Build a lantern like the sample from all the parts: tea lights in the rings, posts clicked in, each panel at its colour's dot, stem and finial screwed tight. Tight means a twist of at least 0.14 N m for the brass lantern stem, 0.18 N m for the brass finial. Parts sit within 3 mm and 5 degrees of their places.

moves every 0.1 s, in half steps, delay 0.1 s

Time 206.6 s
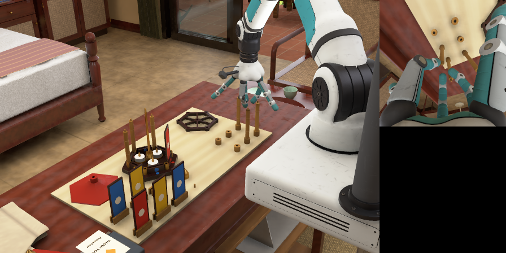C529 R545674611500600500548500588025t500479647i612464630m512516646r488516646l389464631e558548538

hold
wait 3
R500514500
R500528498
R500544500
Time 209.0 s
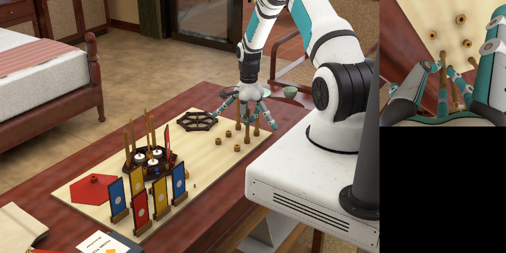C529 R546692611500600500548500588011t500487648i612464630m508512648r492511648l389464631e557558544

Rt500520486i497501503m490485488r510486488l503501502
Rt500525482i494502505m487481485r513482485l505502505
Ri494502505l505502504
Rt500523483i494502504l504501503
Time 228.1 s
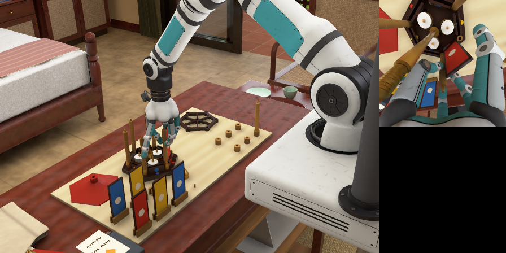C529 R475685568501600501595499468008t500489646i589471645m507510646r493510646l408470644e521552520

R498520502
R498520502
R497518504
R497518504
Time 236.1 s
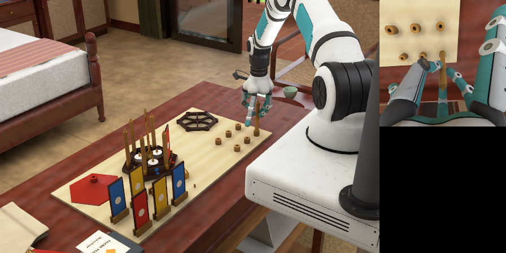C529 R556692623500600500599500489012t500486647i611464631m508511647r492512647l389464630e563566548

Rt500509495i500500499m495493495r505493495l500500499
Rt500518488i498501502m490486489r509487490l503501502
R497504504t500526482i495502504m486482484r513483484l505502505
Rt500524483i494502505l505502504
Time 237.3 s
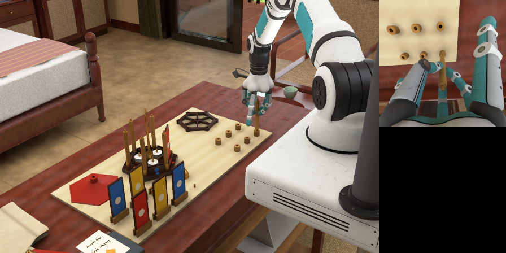C529 R556689623500600500599500489007t500488646i600468640m507509646r493509646l404469642e563563547

R469450490l504501502
R447444478500502500500
R429448468
R417458464498502500500l502501501
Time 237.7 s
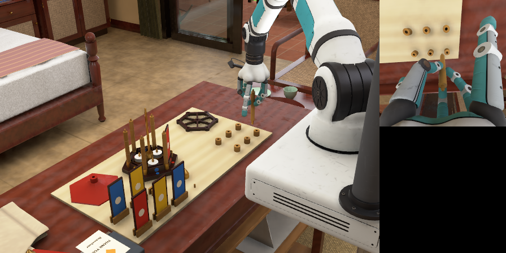C529 R548677620500600501599500488007t500488646i600468640m507509646r493509646l408470644e558554541

R412466461498502500500
R408472459
R406476458500502500500
R406482458498504500500
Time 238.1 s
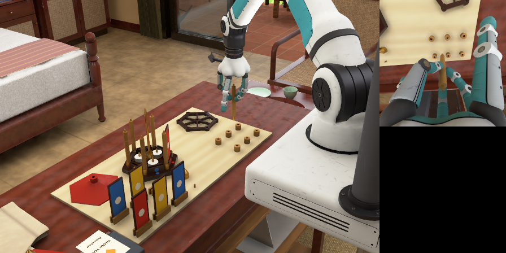C529 R531670612500600500599500487007t500488646i600468640m507509646r493509646l410471645e552549536

R406486458
R406492458500502502500
R404496458500502502500
R404500458500502500500
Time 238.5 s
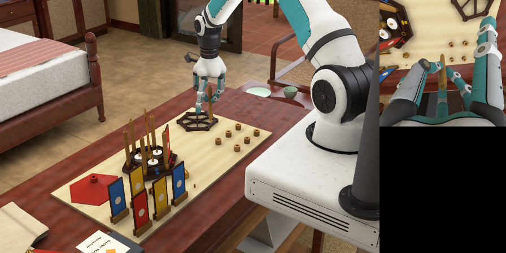C529 R511666602500600500599500485007t500488646i600468640m507509646r493509646l410471645e543546530

R408508461500502500500
R415516464500504500500
R423526467
R432538471
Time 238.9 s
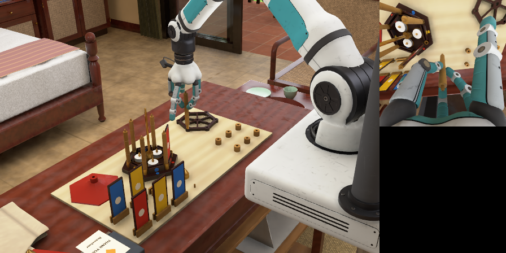C529 R491667592501600501598499482007t500488646i600468640m507509646r493509646l410471645e533547526

R455552481
R475562491
R490554500
R495538503
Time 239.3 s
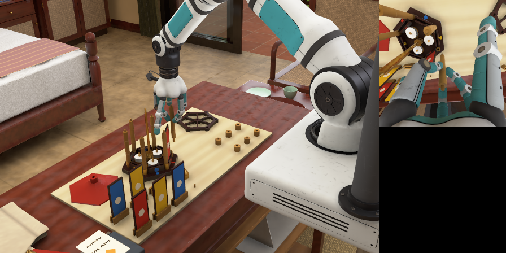C529 R481677587501600500598499482007t500488646i600468640m507509646r493509646l410471645e526554527

R497520504
hold
hold
hold
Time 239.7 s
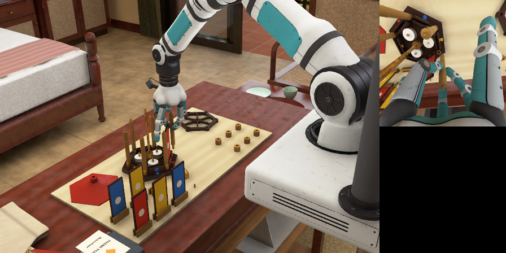C529 R481682587500600501598500482007t500488646i600468640m507509646r493509646l410471645e525556528

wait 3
R492504501500502502500m488481486r512483487l501500500
R487504495502502502500
R485504493
R487506495
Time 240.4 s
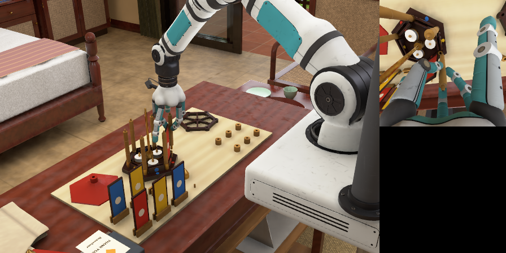C529 R479682586499600501598501481007t500488646i600468640m507509646r493509646l411471645e525556527

R492508501
R496508501
R497510504
R497512504
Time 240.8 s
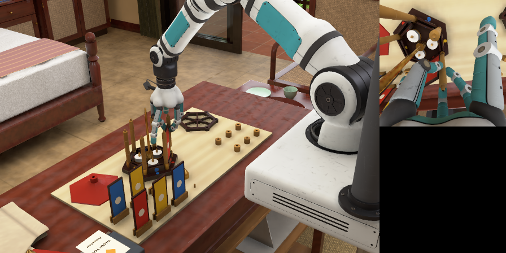C529 R478683585499600501598501481007t500488646i600468640m507509647r493509646l411471645e524556527

R497514504
R497512504
R497508504
hold
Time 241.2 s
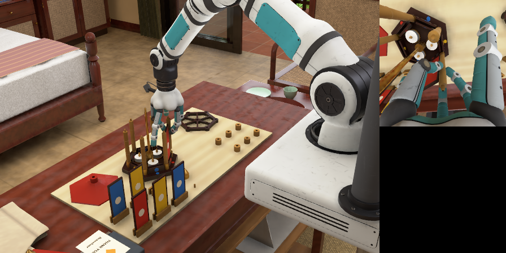C529 R478685585499600501598501481007t500488646i600468640m507509647r493509646l411471645e524558527

hold
R497512504
R497520504
R498522502
R498518502
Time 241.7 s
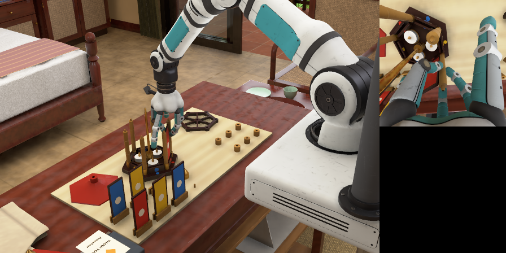C529 R478687585499600501598501481007t500488646i600468640m507509647r493509646l411471645e523560528

R497518504
R497520504
R498520502500500500500
hold
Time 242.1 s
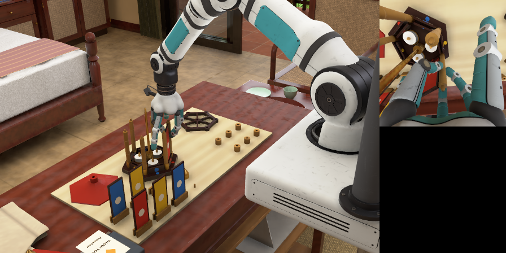C529 R478688586499600502598501481007t500488646i600468640m507509646r493509646l411471645e523560528

R500514502
R500508502
R498504502
R498500502
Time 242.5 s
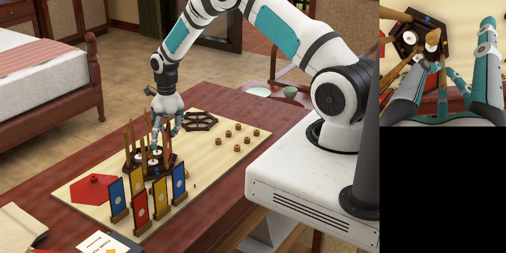C529 R478688585499600502598501481007t500488646i600468640m507509646r493509646l411471645e523560528

R497498504
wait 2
Rt500512493m493490493r507491494
Rt500500499m500499500r500499500
Rt500499500m500501500r500501500
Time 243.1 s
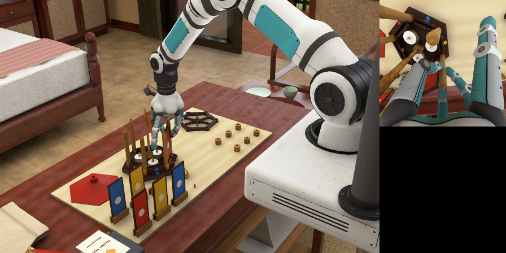C529 R478688585499600502598501481008t500487646i600468640m507509647r493510646l411471645e523560528

Rm500501500
Rt500500499m500500499r500500499
Rm501500499r500500499
Rt500497499m503503499r498503499
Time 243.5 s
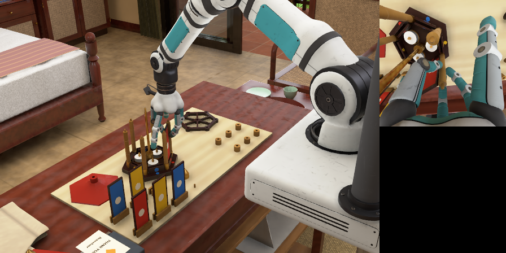C529 R478687586499600502598501481012t500485646i600468640m508511647r492511647l411471645e523559528

Rt500496500r498503499
Rt500497500m502502500
Rt500499501i506498496m501502501l489497494
Ri509497493r499501501l487496492
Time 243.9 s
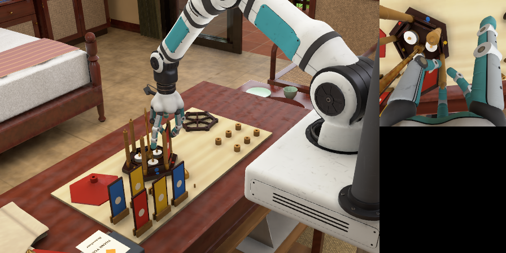C529 R478687585499600502598501481019t500482646i601467639m511514647r490514646l409470644e523559528

Rm500501500l487496492
R500498502i507498494l488496492
R500486502l491497494
R497472504t500499500i504499496m501501500l492497494
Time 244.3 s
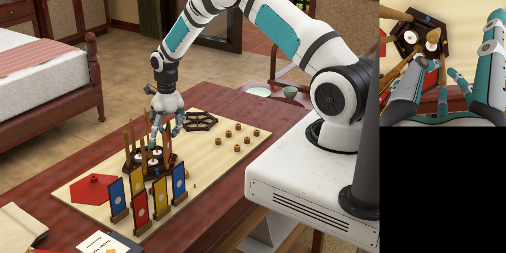C529 R478686585499600502598501481020t500482646i608465633m511514647r489515647l394466635e524559528

R497462504i504498496l495498496
R496448499500496500500
R493428495500488500500
R490422488500480498500i504499496
